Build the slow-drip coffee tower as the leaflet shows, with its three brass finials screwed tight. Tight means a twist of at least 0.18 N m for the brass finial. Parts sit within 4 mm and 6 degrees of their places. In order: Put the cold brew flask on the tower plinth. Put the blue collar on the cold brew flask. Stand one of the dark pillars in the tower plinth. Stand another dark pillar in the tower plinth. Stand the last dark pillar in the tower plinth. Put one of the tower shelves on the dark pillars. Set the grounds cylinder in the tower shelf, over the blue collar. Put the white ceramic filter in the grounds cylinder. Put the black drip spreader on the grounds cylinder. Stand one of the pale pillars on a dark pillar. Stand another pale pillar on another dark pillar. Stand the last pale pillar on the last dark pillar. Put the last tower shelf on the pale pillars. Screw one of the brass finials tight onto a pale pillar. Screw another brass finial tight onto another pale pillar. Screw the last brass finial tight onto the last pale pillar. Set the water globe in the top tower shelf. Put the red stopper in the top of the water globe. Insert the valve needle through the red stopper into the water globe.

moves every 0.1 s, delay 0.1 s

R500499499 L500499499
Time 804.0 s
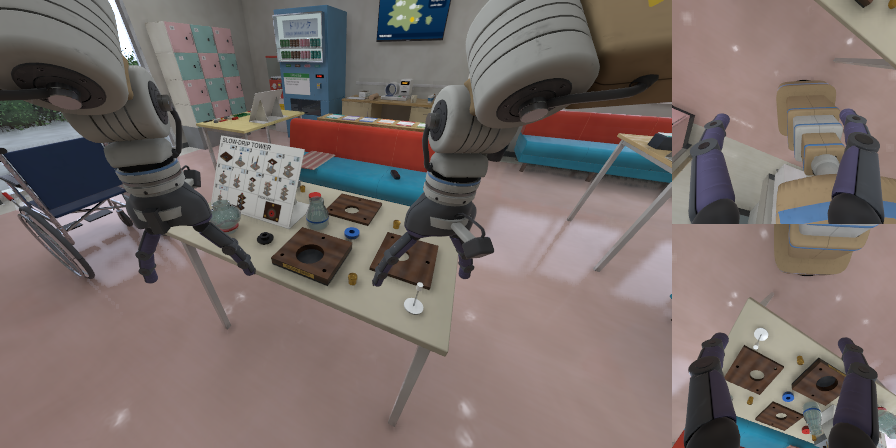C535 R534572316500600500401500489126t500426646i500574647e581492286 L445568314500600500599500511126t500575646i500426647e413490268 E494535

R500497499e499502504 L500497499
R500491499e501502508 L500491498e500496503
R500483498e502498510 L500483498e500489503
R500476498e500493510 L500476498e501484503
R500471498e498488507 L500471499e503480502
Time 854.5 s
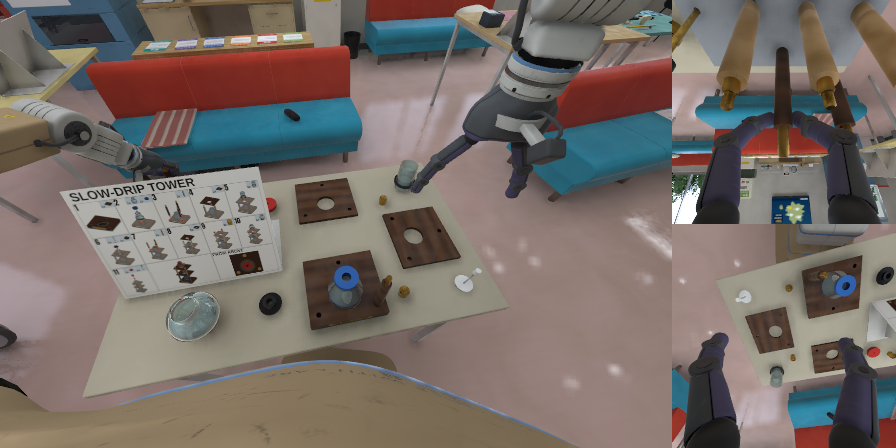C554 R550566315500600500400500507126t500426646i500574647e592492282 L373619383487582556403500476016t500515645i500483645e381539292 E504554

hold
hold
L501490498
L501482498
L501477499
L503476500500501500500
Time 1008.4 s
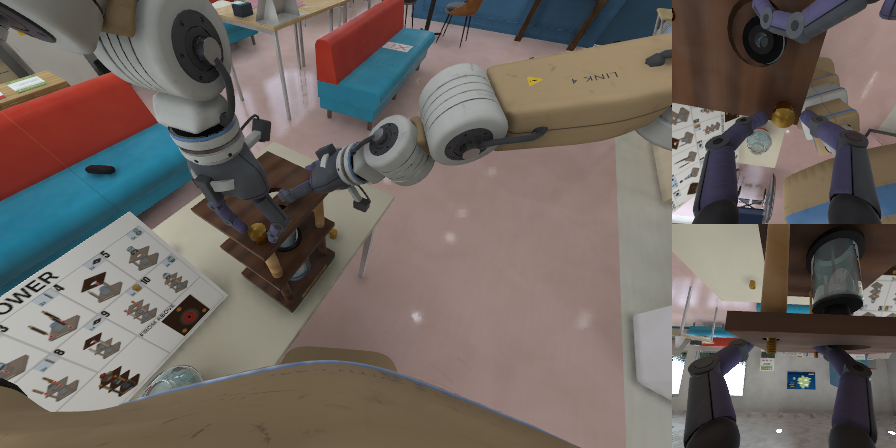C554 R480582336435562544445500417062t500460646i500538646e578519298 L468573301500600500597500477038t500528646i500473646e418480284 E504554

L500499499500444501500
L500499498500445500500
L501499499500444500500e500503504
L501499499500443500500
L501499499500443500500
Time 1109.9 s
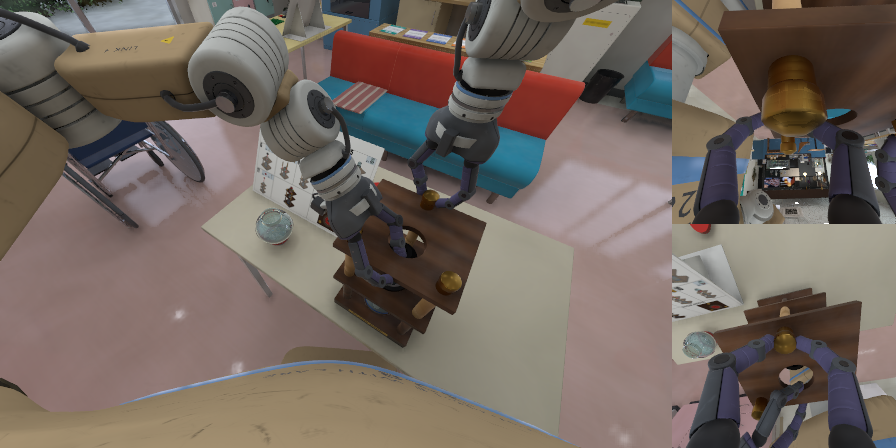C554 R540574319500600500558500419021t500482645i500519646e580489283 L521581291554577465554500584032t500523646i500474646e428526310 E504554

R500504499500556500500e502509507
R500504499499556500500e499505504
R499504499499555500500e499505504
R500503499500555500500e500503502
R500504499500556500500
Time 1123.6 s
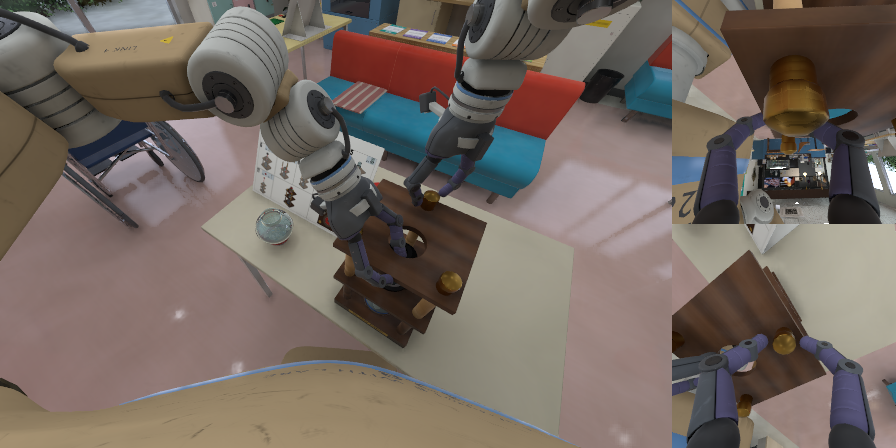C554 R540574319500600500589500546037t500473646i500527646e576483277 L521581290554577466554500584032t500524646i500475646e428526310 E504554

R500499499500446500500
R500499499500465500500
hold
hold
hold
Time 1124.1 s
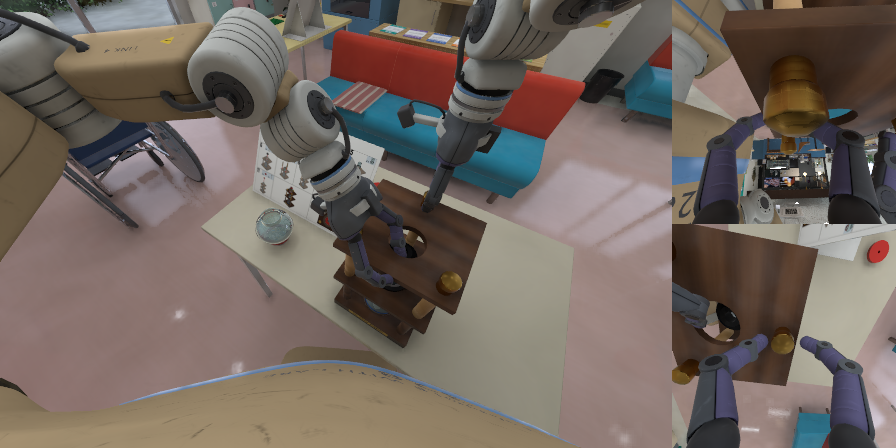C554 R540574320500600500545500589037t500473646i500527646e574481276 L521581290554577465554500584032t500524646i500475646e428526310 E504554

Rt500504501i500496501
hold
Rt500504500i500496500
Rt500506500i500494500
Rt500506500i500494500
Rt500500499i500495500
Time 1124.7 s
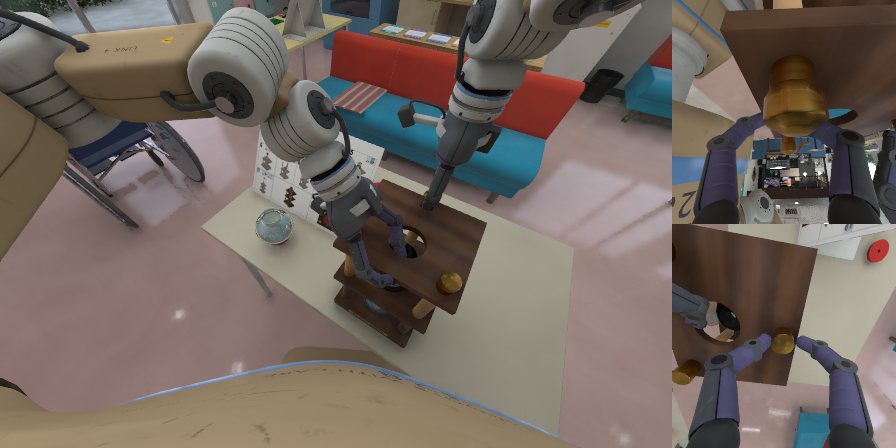C554 R540574320500600500545500589026t500478647i500521647e574482276 L521581290554577466554500584032t500524646i500475646e428526310 E504554

Rt500502499i500499499
Rt500511496i500487495
Rt500520493i500476490
Rt500525489i500468484
R500500499
R500503499
R500504499501512500500
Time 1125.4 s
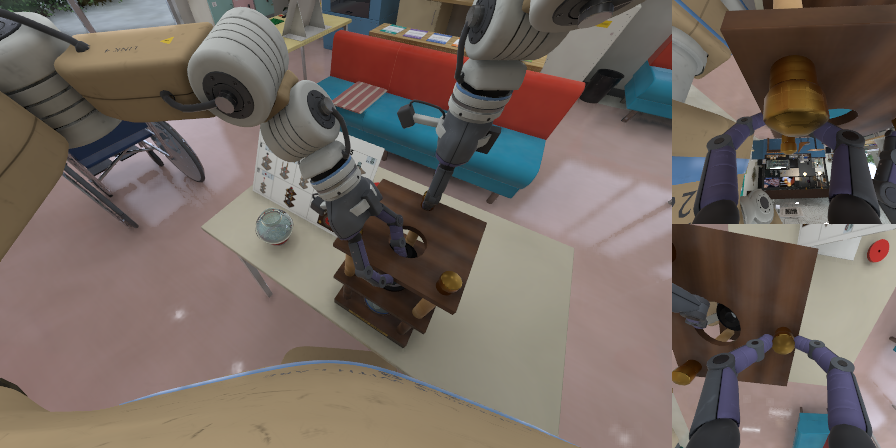C554 R540574320500600500546500589021t500480646i500518646e574482276 L521581290554577466554500584032t500524646i500475646e428526310 E504554

R500503499500534500500t500523490
R500503499500550500500
R500503499500557500500
R500503498500557500500
R500503498499557500500
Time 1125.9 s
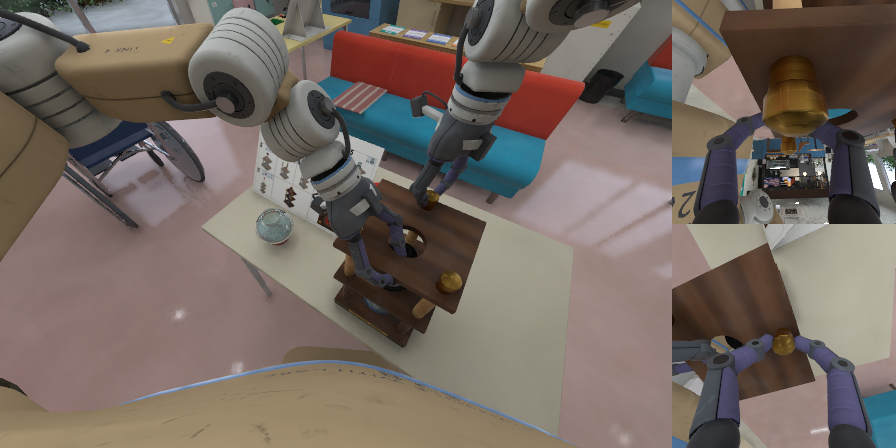C554 R540575320500600501588500547021t500481645i500518646e577484279 L521582291554577466554500584032t500524646i500475646e428526310 E504554

R500503498499558500500
R499503499500558500500
R499503499500559500500
R500503498500558500500
R499503498500558500500e501509507
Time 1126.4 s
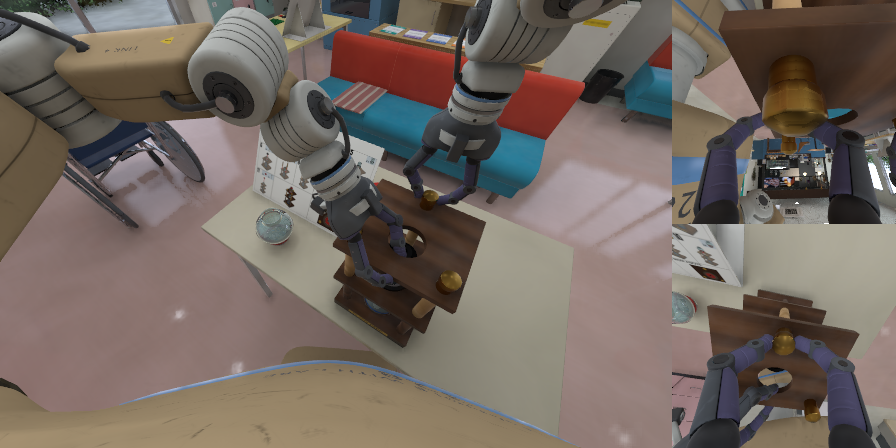C554 R540575320500600500586500449021t500481645i500518646e580489283 L521582291554577466554500584032t500524646i500475646e428526310 E504554

R499503499500558500500
R499503499499558500500
R500503499499558500500e500506505
R499503499500558500500
R499503499500557500500e499502502
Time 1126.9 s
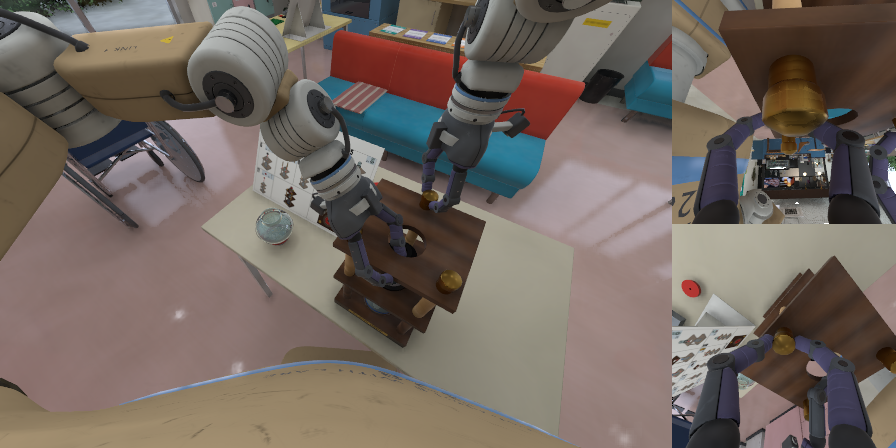C554 R540575320500600499501499400021t500481645i500518646e581492285 L521581291554577466554500584032t500524646i500475646e428526310 E504554

R500503499500558500500
R500503499500559500500e498501501
R500503500500558500500
R500503500500558500500e498501501
R500503500500557500500
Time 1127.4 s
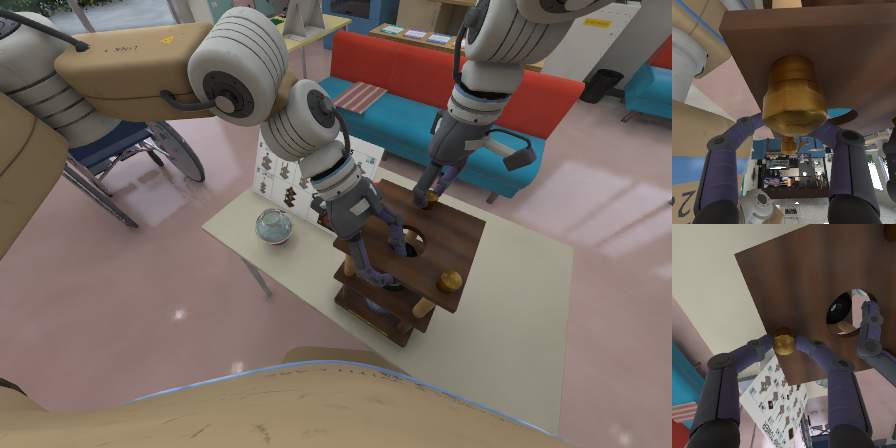C554 R540575319500600500415500447021t500481645i500518646e582492285 L521581291554577466554500584032t500524646i500475646e428526310 E504554

R500503500500558500500e499502502
R500503500500547500500e498500501
R500503500500524500500
hold
hold
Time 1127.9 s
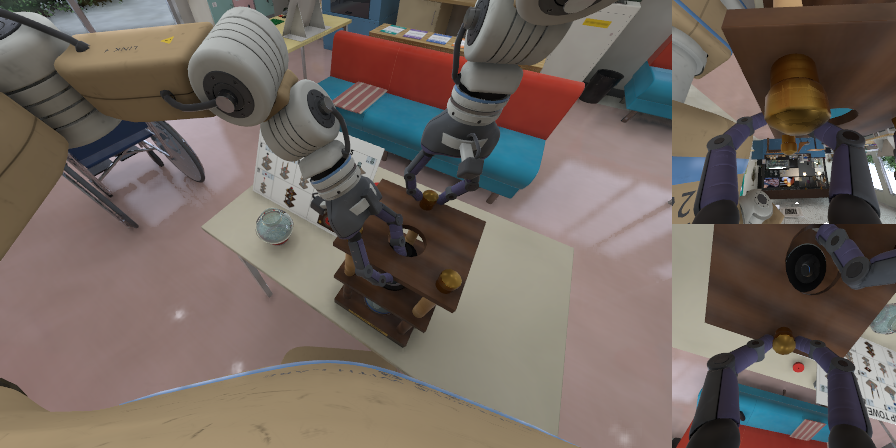C554 R540575320500600500403500525021t500481645i500518646e581492285 L521581291554577466554500584032t500524646i500475646e428526310 E504554

hold
R500503500500509500500
R500503500500516500500
R500503500500514500500
hold
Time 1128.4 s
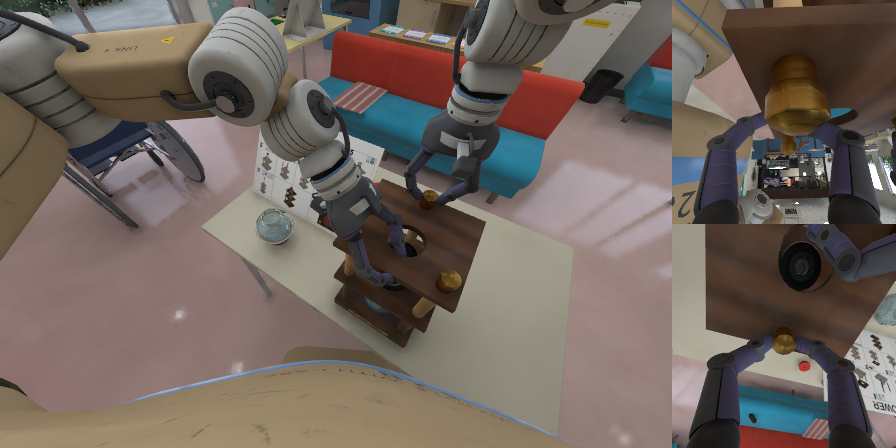C554 R540575320500600500406500535021t500481645i500518646e582492285 L521581291554577466554500584032t500524646i500475646e428526310 E504554

hold
R500503499500509500500
R500503499500517500500
R500503500500516500500e499502501
R500502500500509500500
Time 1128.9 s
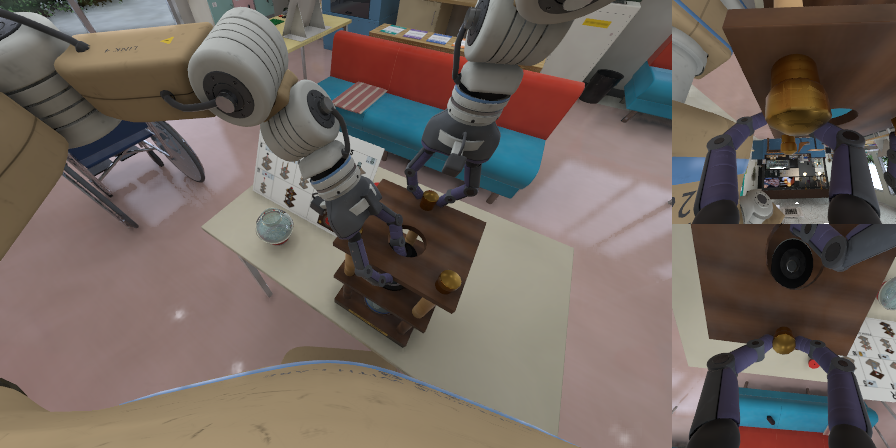C554 R540575319500600500413500549021t500481645i500518646e582493286 L521582291554577466554500584032t500524646i500475646e428526310 E504554

R499499499500500500500e496495497
R499497499501493500500e496494496
R499497499501493500500
hold
Rt500520492i500471486
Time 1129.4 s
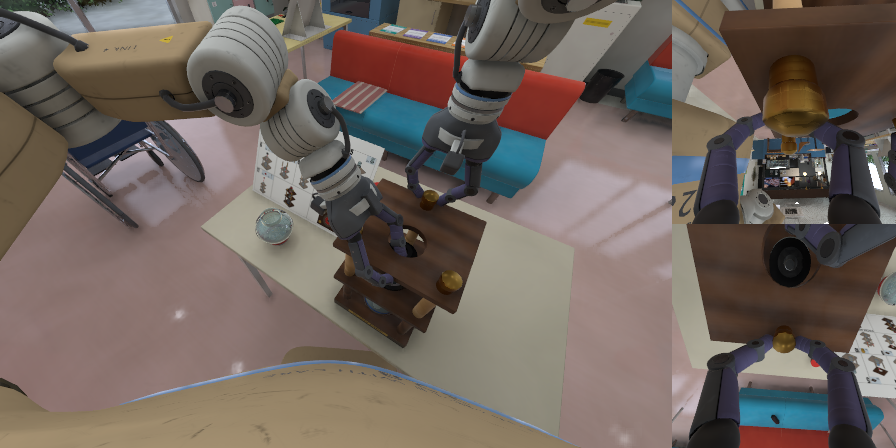C554 R540574319500600500412500548021t500481645i500519646e581490283 L521581290554577466554500584032t500524646i500475646e428526310 E504554

Rt500513496i500480492
Rt500510497i500485494
hold
hold
hold
R500497499
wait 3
R499501498
R499503498500501500500
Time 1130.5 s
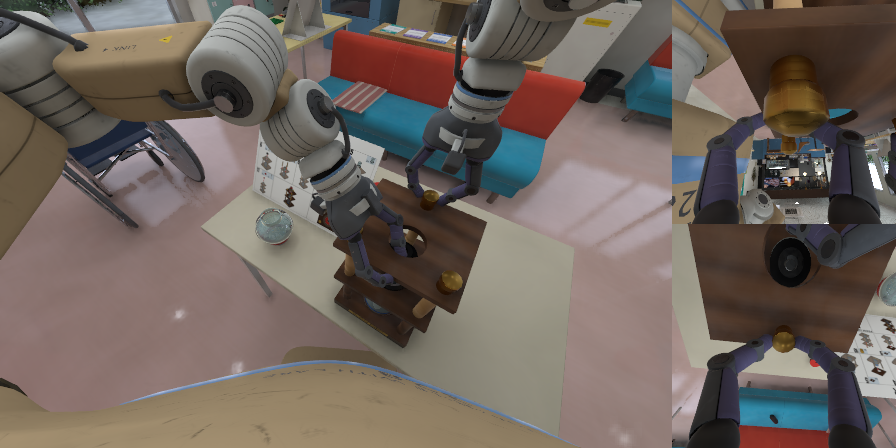C554 R540574319500600500412500548022t500480646i500519646e581490283 L521581290554577466554500584032t500524646i500475646e427526310 E504554

R500503499500508500500
R500502499500516500500t500513495i500482493
R499502499500520500500t500516494i500478491
R499502499500520501500t500518493i500475489
R499502499500513501500t500520492i500472487
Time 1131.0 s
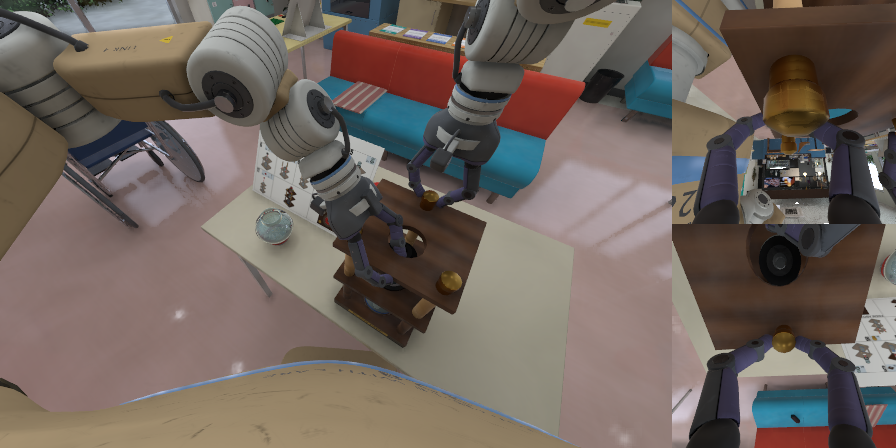C554 R540575320500600500425500566021t500481646i500518646e581491284 L520581290554577465554500584032t500524646i500475646e427526310 E504554

Rt500521491i500469485
Rt500522490i500468484
R498501498500501500500
hold
Rt500517493i500476489 L500498499t500483494i500526490
Rt500506498i500491497 Lt500494499i500509498
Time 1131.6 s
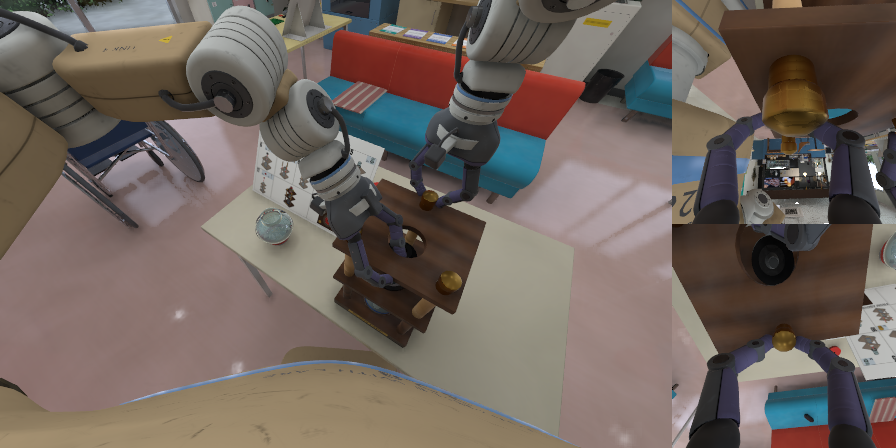C554 R541575320500600500430500571020t500481645i500518646e582492285 L520581290554577466554500584033t500524646i500475646e427526310 E504554

R498500497t500499500i500501500 L500497499t500501500i500499500
Rt500497500i500503500 Lt500503500i500497500
R498499498t500495500i500505500 Lt500505500i500496500
R498492498t500492500i500508500 Lt500515500i500488500
R499483498t500492500 L499498499t500512500i500490500
R500479498t500496500e492485490 L497492500i500494500
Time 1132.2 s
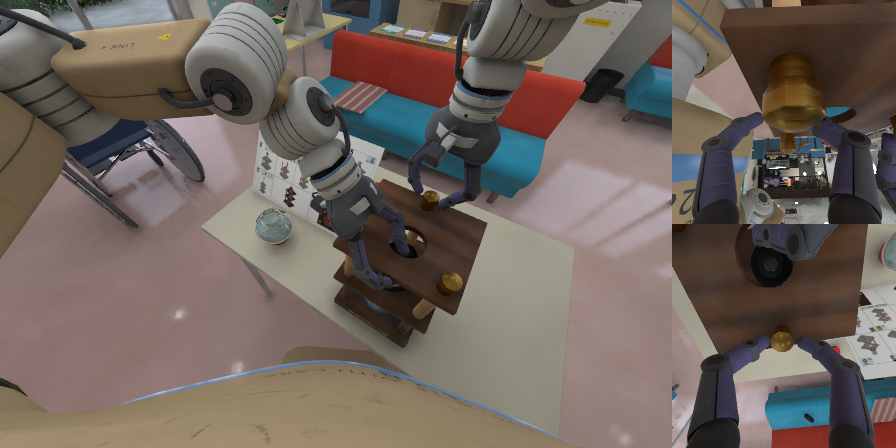C554 R540573319500600500430500572035t500473646i500525646e582492284 L521581290554577466554500584052t500534646i500466647e427525310 E504554

R500479498e490483488 L495485502
R502482498500497499500t500501500e492486489 L492480504
R504486498501493499500i500500501 L488478506500499500500
R506491497502491498500 L480476513500496500500
R507494497502490498500 L471474519500493501500
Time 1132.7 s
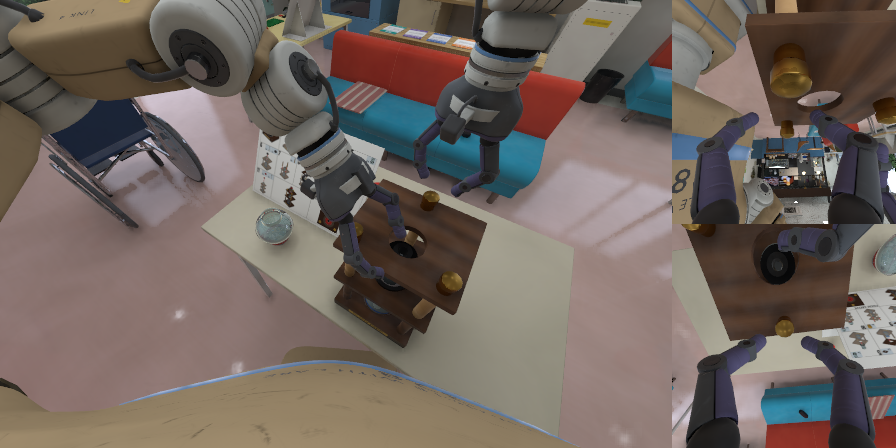C554 R541565319500600501426499567040t500471646i500528647e580485279 L517573293555577466553500585060t500539646i500462646e424521309 E504554

R507496496502489498500 L463478524500490501500
R509497495503486498500 L459485526500489501500
R511499495504483497500 L458500526500488501500
R514499494505480497500 L459513527501486502500e462508489
R517500493505477498500 L458526529501483502500e462514487
